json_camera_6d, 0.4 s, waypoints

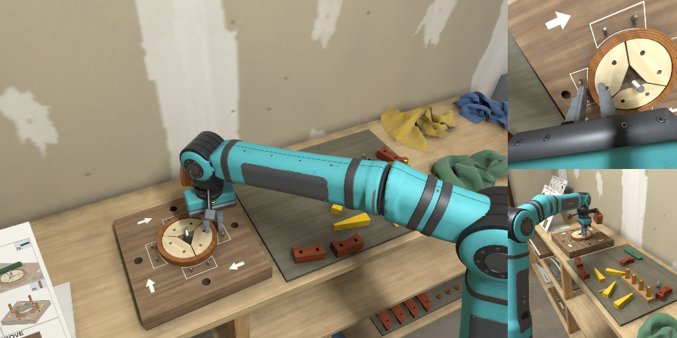R -100 139 999, 1 74 67, -94 23 -24, 20. Camera 1710, -1 -75 -67
{"arm": {"position": [-0.100, 0.139, 0.999], "rotation": [0.334, 0.629, -0.702, -0.942, 0.229, -0.244], "gripper": 0.020}}

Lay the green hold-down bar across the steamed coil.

{"arm": {"position": [-0.090, 0.093, 0.983], "rotation": [0.241, 0.648, -0.722, -0.971, 0.167, -0.174], "gripper": 0.020}}
